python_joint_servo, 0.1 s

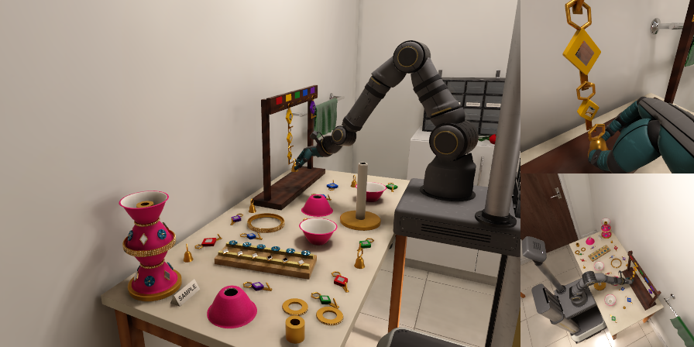R joints 18 25 12 124 18 -25 42, 561 -46 115, 58 40 -71, 56 -83 -1, 8, tips 13 25 104, 13 52 105, 5 38 53. Torso joints 525. Base. Camera 18 1214 537, 46 -83 -31, -88 -47 -3
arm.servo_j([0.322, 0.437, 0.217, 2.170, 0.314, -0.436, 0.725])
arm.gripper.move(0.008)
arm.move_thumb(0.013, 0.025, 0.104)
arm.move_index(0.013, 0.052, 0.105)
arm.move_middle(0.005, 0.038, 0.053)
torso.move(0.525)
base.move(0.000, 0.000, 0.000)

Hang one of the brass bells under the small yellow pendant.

arm.servo_j([0.339, 0.512, 0.229, 2.100, 0.268, -0.437, 0.746])
arm.gripper.move(0.000)
arm.move_thumb(0.013, 0.034, 0.101)
arm.move_index(0.014, 0.043, 0.102)
arm.move_middle(0.005, 0.037, 0.053)
